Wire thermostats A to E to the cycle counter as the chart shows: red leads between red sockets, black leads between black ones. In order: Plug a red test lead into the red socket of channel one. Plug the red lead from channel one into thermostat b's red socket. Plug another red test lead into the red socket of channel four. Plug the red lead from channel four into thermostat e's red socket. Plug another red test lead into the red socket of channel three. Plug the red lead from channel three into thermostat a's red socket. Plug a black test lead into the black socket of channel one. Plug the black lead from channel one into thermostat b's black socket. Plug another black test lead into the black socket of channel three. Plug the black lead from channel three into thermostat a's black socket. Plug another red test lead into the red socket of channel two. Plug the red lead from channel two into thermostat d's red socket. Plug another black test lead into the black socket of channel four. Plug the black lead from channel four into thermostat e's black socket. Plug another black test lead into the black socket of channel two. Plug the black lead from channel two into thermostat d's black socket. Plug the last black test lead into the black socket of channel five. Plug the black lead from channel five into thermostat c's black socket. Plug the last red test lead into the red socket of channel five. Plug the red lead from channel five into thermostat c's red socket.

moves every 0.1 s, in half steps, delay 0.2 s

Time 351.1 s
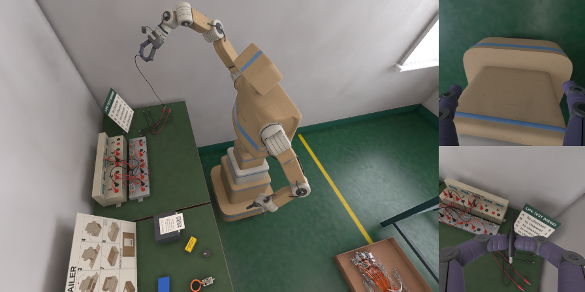C552 R407637494432567470449485584005t500489629i500510629e497620535 L576846386506596526406515468126t500575646i500426647e611738370

hold
hold
hold
hold
hold
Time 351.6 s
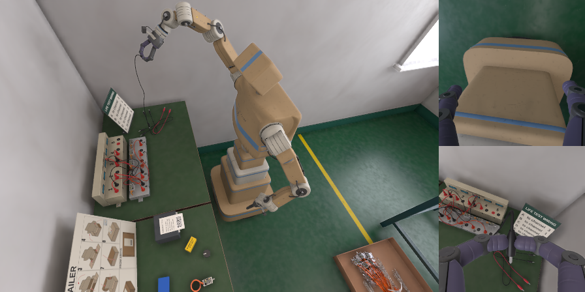C552 R407637494432567470449485584005t500489629i500510629e497620535 L576846386506596526406515468126t500575646i500426647e611738370

hold
hold
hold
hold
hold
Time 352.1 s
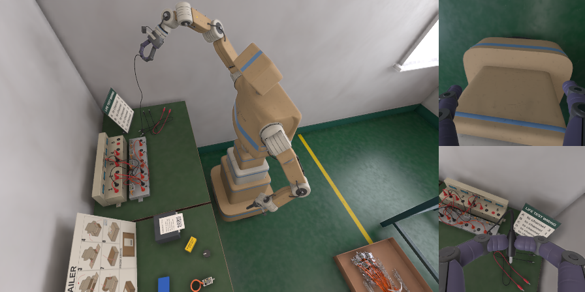C552 R407637494432567470449485584005t500489629i500510629e497620535 L576846386506596526406515468126t500575646i500426647e611738370

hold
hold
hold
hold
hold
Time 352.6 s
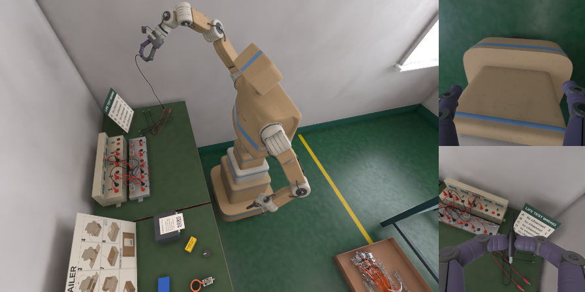C552 R407637494432567470449485584005t500489629i500510629e497620535 L576846386506596526406515468126t500575646i500426647e611738370

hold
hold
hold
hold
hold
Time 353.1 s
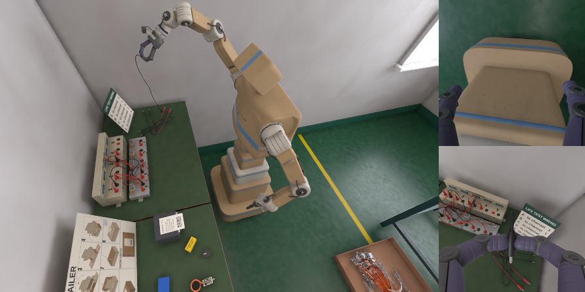C552 R407637494432567470449485584005t500489629i500510629e497620535 L576846386506596526406515468126t500575646i500426647e611738370

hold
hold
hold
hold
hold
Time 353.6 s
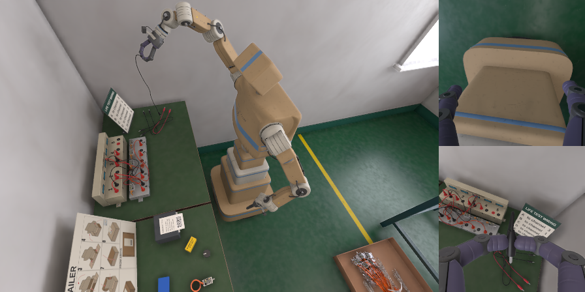C552 R407637494432567470449485584005t500489629i500510629e497620535 L576846386506596526406515468126t500575646i500426647e611738370

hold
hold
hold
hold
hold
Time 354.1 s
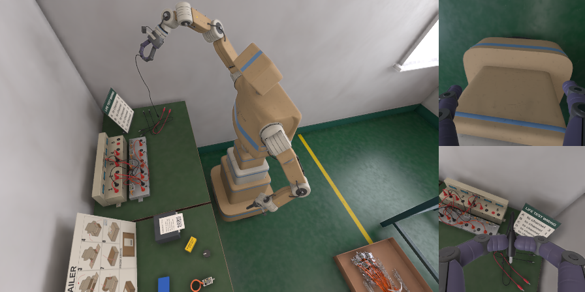C552 R407637494432567470449485584005t500489629i500510629e497620535 L576846386506596526406515468126t500575646i500426647e611738370

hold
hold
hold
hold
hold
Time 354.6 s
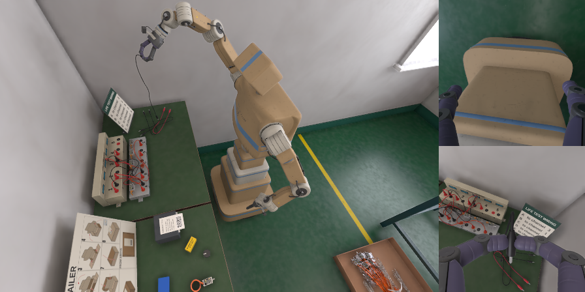C552 R407637494432567470449485584005t500489629i500510629e497620535 L576846386506596526406515468126t500575646i500426647e611738370

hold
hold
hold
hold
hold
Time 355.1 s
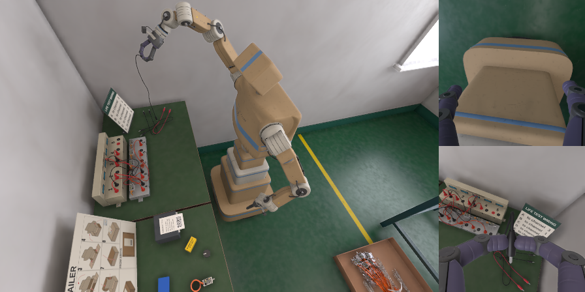C552 R407637494432567470449485584005t500489629i500510629e497620535 L576846386506596526406515468126t500575646i500426647e611738370

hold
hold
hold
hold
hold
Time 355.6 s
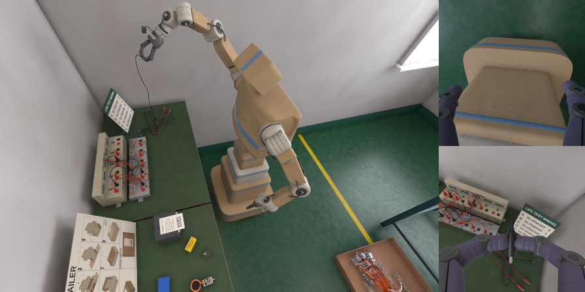C552 R407637494432567470449485584005t500489629i500510629e497620535 L576846386506596526406515468126t500575646i500426647e611738370

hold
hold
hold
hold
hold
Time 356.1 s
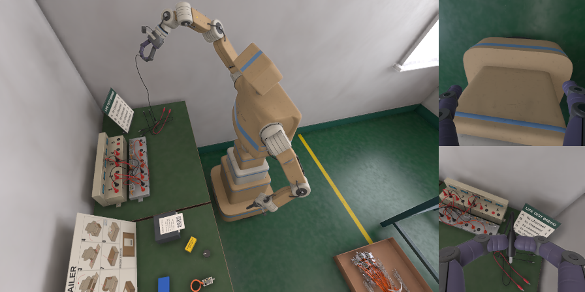C552 R407637494432567470449485584005t500489629i500510629e497620535 L576846386506596526406515468126t500575646i500426647e611738370

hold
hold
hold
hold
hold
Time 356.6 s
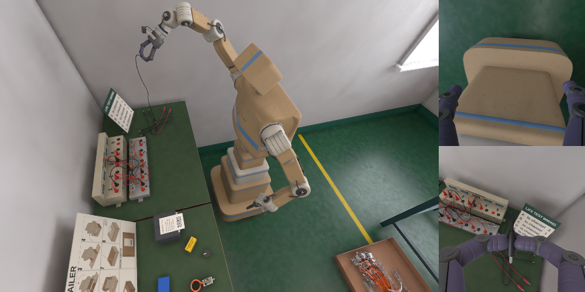C552 R407637494432567470449485584005t500489629i500510629e497620535 L576846386506596526406515468126t500575646i500426647e611738370

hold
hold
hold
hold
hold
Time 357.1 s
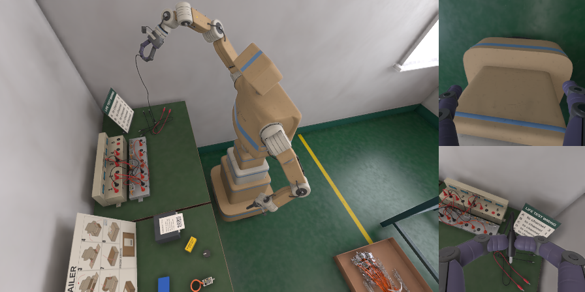C552 R407637494432567470449485584005t500489629i500510629e497620535 L576846386506596526406515468126t500575646i500426647e611738370

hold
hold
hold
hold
B503505500
B510515500
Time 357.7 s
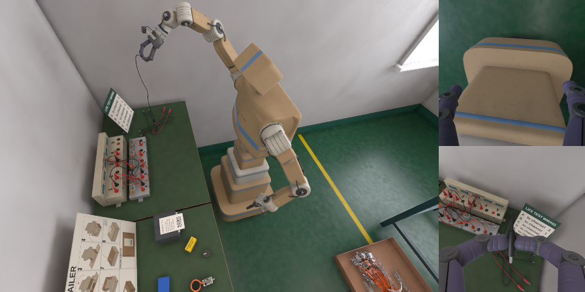C552 R407637494432567470449485584005t500489629i500510629e497620535 L576846386506596526406515468126t500575646i500426647e611738370

B519526500
R499498489 B526536500
B531544500
B534548499
B535548499
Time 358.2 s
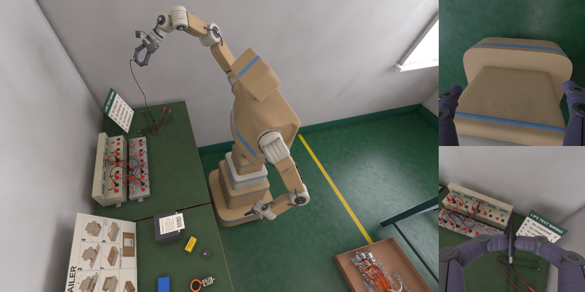C552 R402637480432567470449485584005t500489629i500510629e492620523 L570846372506596526406515468126t500575646i500426647e607738358

B532545500
B527539500
B520528500
B513517500
hold
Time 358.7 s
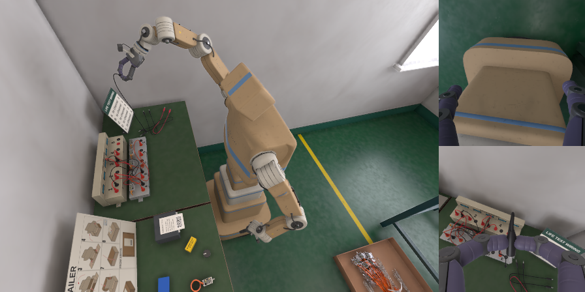C552 R392637452432567471449485584005t500489629i500510629e482620496 L560846344506596526406515468126t500575646i500426647e597738330

hold
hold
hold
hold
hold
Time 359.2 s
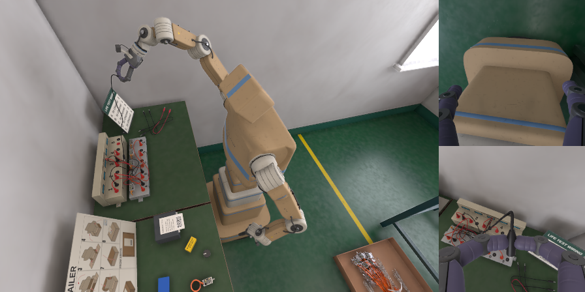C552 R391637451431566470449485585005t500489629i500510629e480620491 L559845342506596526406515468126t500575646i500426647e595738325

hold
hold
hold
R520496515496502505500
R540494532490502511500
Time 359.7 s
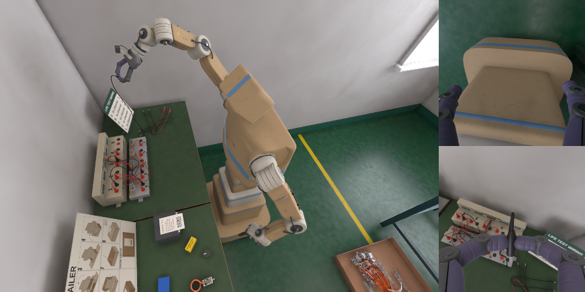C552 R391637450432567470449485585005t500489629i500510629e480620491 L559846342506596526406515468126t500575646i500426647e595738325

R560506549489502515500
R571528559488502517500
R570546555489502515500
R563560550490502511500
R557572544491500510500
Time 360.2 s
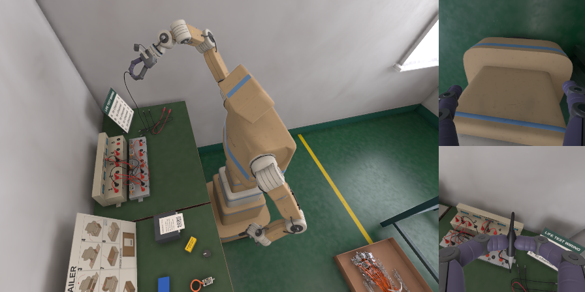C552 R403640461423554467453486587005t500489629i500510629e486625518 L559846342506596526406515468126t500575646i500426647e595738325

R551580538491500508500
R539588530491500510500e500590563
R525594521492500510500e491596552
R502598507492502512500e490584537
R484594491490502511500
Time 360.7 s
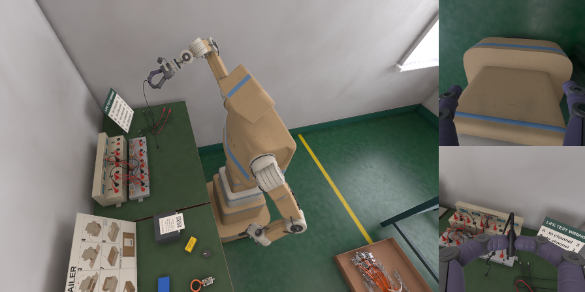C552 R416661471417542463456490589005t500489629i500510629e490647542 L559846342506596526406515468126t500575646i500426647e595738325

R468590477491500510500
R452580467492498510500
R439568463492500510500
R433558461492500510500
R428552457493500508500e454520472
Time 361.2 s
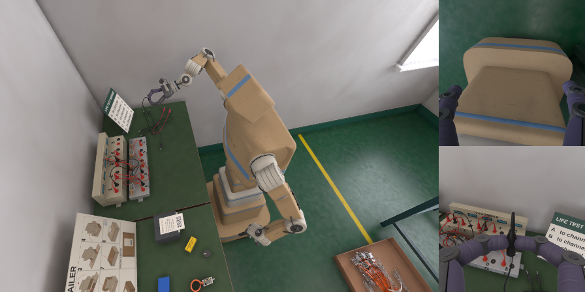C552 R407685466413530461457493590005t500489629i500510629e485664547 L559846342506596526406515468126t500575646i500426647e595738325

R424550456493500508500e444516460
R422544455492500510500
R421544453494500511500
R419542452495498509500e437518435
R420542450495498509500e438522425
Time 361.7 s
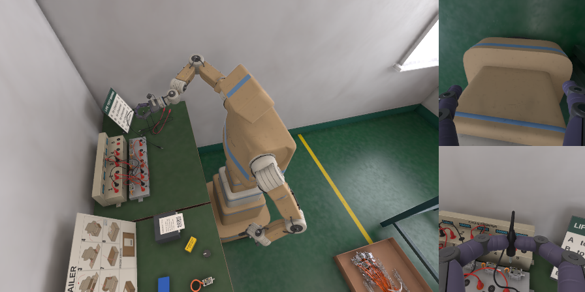C552 R387700455411522461459496591005t500489629i500510629e471670538 L559846342506596526406515468126t500575646i500426647e595738325

R421542451494500511500e442530422
R423548451494500511500
R427552453495498509500
R432558457495498509500
R441568462493500508500
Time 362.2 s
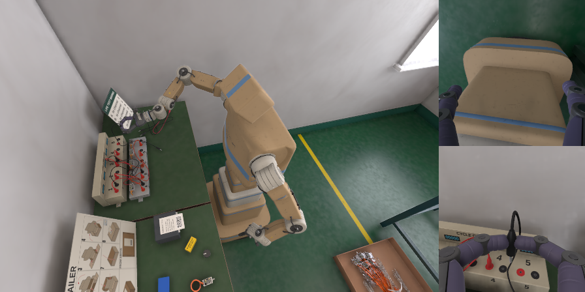C552 R365713443409514460460498591005t500489629i500510629e456677519 L559846342506596526406515468126t500575646i500426647e595738325

R454578468493500508500
R471574478496498507500
R484570484498498506500
R494554492
R501538496
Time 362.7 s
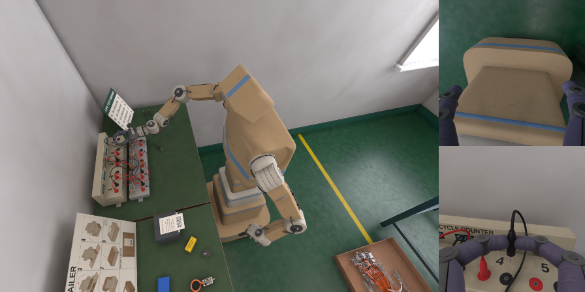C552 R352733436409507459459500591005t500489629i500510629e450696499 L559846342506596526406515468126t500575646i500426647e595738325

R503516499499500502500
hold
hold
hold
R502496501
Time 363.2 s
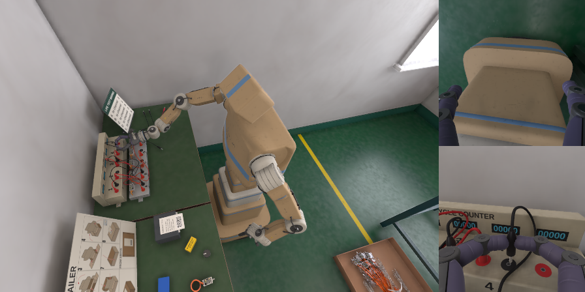C552 R352741435409505459459500591005t500489629i500510629e452705492 L559846342506596526406515468126t500575646i500426647e595738325

hold
R500496500
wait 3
R505498497499500502500
R506502496501500504500
R503504497
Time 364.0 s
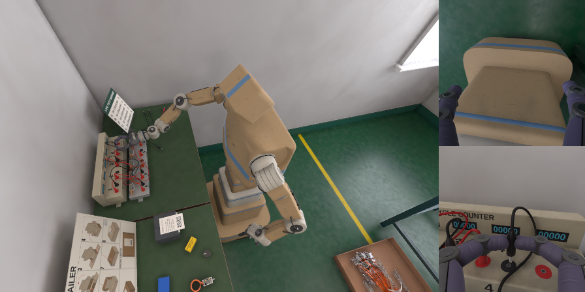C552 R351741435409505459459500591005t500489629i500510629e452705492 L559846342506596526406515468126t500575646i500426647e595738325

R500506500
R498504499
R498504499
R502504501
R504502501
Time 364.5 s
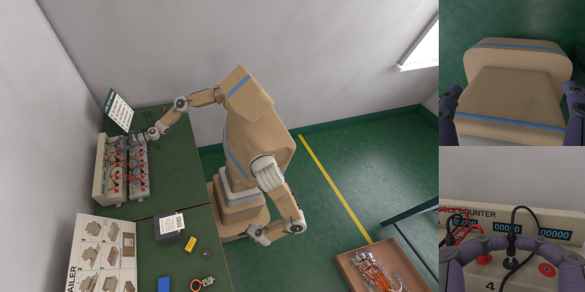C552 R351743433409503459459499591005t500489629i500510629e453708488 L559846342506596526406515468126t500575646i500426647e595738325

hold
hold
R504506501
R504514501
R504516501
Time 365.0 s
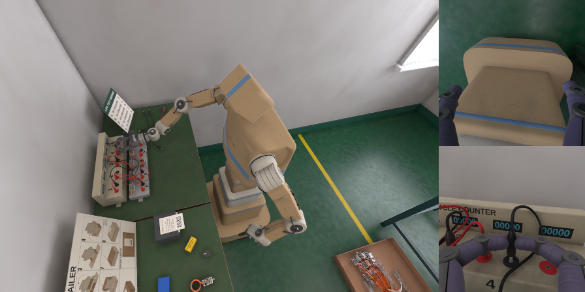C552 R351743434409503459459499591005t500489629i500510629e453708488 L559846342506596526406515468126t500575646i500426647e595738325

R502514501
R502516501
R502518501
R502516501
R502518501
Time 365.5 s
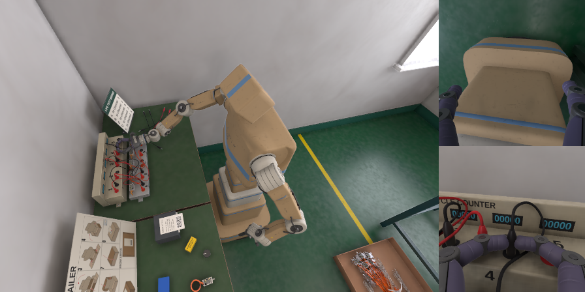C552 R351747434409503459459499591005t500489629i500510629e454712485 L559846342506596526406515468126t500575646i500426647e595738325

hold
hold
R502502501
R502492501
R502490501
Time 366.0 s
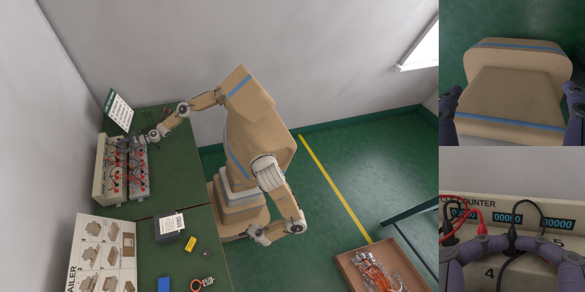C552 R351747434409503459459499591005t500489628i500510629e455714484 L559846342506596526406515468126t500575646i500426647e594738325

hold
hold
Rt500510494i500483490
Rt500504498i500493497
Rt500499500i500501500
Rt500497500i500503500
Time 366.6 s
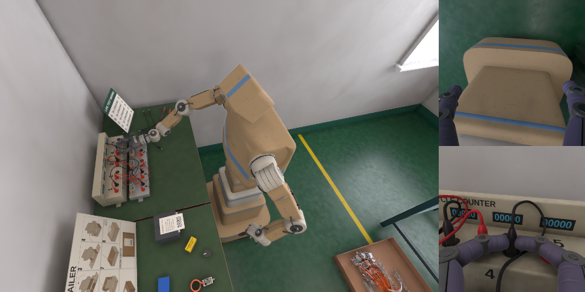C552 R351747434409504459459499591005t500489628i500510630e454711486 L559846342506596526406515468126t500575646i500426647e595738325

Rt500495500i500504499
R500496500t500492501i500507500
Rt500492501i500507500
Rt500493502i500504501
Rt500494502
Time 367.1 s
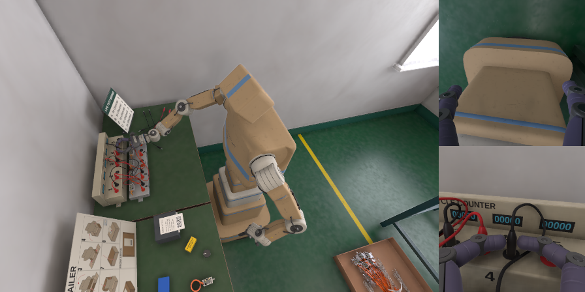C552 R351746434409503459459499591014t500484629i500515630e454711486 L559846342506596526406515468126t500575646i500426647e595738325

hold
Rt500497502
hold
R504496499t500498503
R520490509497500495500
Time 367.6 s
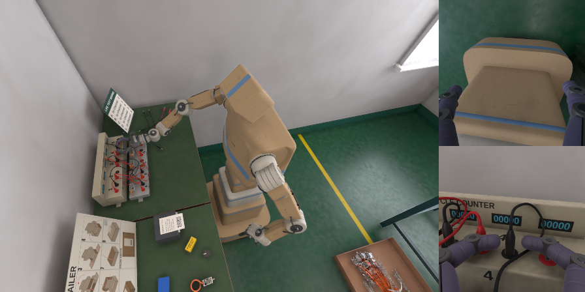C552 R351746434409503459459499591024t500479629i500519630e454711486 L559846342506596526406515468126t500575646i500426647e595738325

R539482521496502488500t500499502
R553474537493502477500t500502500
R553470543490502467500t500504498
R547472543489502465500
R541476543489502463500t500502499
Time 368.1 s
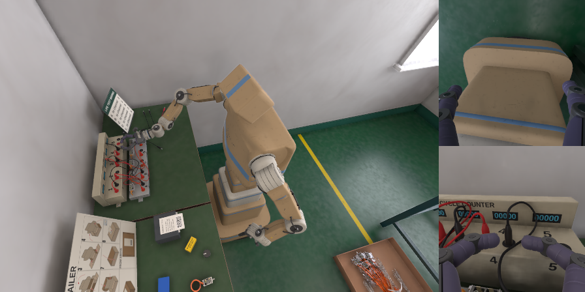C552 R359743439409513460461508592024t500478632i500519630e452702500 L559846342506596526406515468126t500575646i500426647e595738325

R534480543489504463500
R532482542487506462500 L500498500
R530486544489508463500e517454539
R529488545491510463500
R527492545492510461500
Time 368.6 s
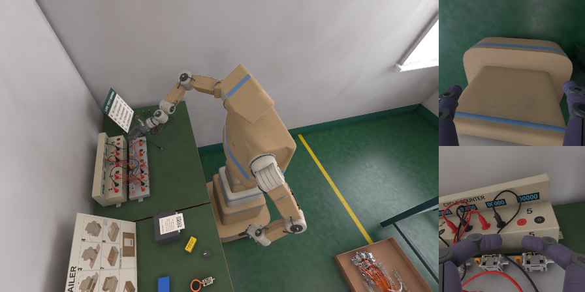C552 R369738451416538461471530591022t500481630i500519630e457687520 L559846342506596526406515468126t500575646i500426647e595738325

R527494545492512461500
R527494547493514464500
R527496547493514464500
R527498547494514462500
R526502549495516463500
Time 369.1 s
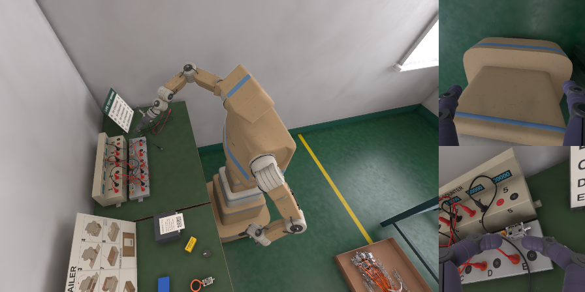C552 R377738463429561465494544590022t500481630i500519630e461678528 L559846342506596526406515468126t500575646i500426647e595738325

R528504549497518465500
R528504549497518465500
R528506549499518466500
R528508549499520466500
R528510549501520466500
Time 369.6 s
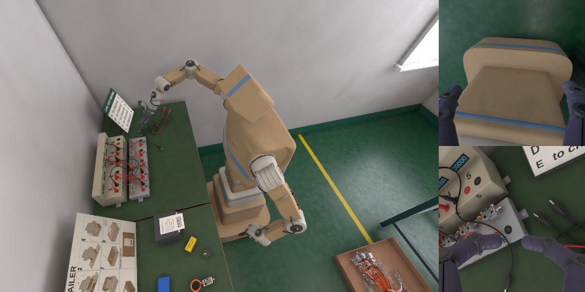C552 R384740477448580471523546586022t500481630i500519630e463673530 L559846342506596526406515468126t500575646i500426647e595738325

R530512550501520466500
R530514550502520467500
R530516550504522468500
R530520550506522468500
R531522552506524468500
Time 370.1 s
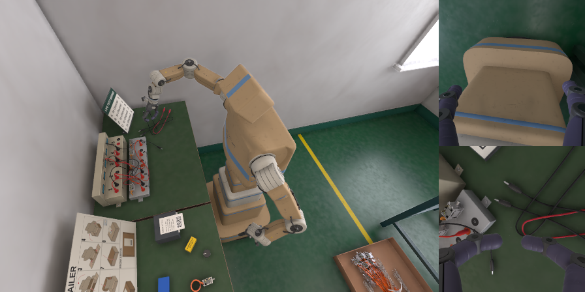C552 R392744491470593479552534579022t500481630i500519630e462671528 L559846342506596526406515468126t500575646i500426647e595738325

R532526551506524468500
R530530548508522471500
R530532544509520473500
R526530536509518478500
R517528525508514484500
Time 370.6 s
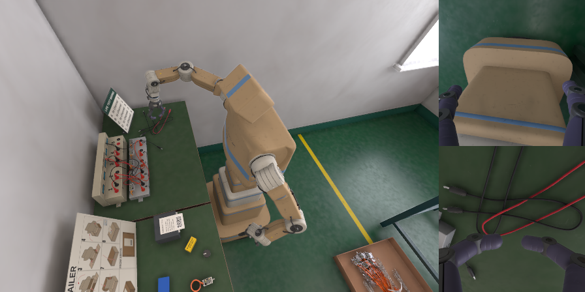C552 R401752505495599488574512566022t500481630i500519630e457671521 L559846342506596526406515468126t500575646i500426647e595738325

R512524515506510489500
R506514506
R504502501
hold
hold
